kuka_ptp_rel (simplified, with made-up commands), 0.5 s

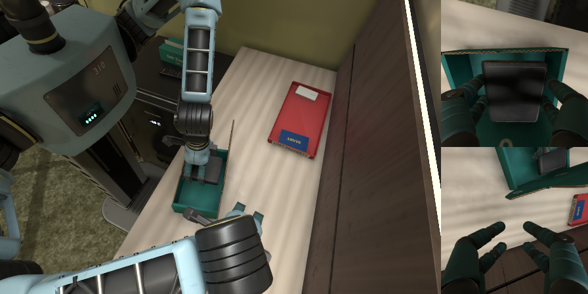R joints 97 34 -80 73 104 -92 -46, 565 -135 1079, 2 31 -95, 5 95 31, 25, tips 19 -21 131, 19 21 131, -19 21 131, -19 -21 131. L joints 135 4 -133 107 -46 51 173, 392 16 962, 0 1 -100, -24 97 1, 80, tips 19 48 132, 19 -48 132, -19 -48 132, -19 48 132. Torso joints 693. Base. Camera 550 -237 1534, -19 50 -84, 91 42 4

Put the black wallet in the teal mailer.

R: PTP_REL {A1 0.05, A2 0.00, A3 0.03, A4 -0.08, A5 0.04, A6 -0.07, A7 -0.05}
R: GRIP(25.3)
L: PTP_REL {A1 -0.09, A2 -1.74, A3 -0.61, A4 -2.18, A5 2.31, A6 0.17, A7 -1.00}
L: GRIP(65.1)
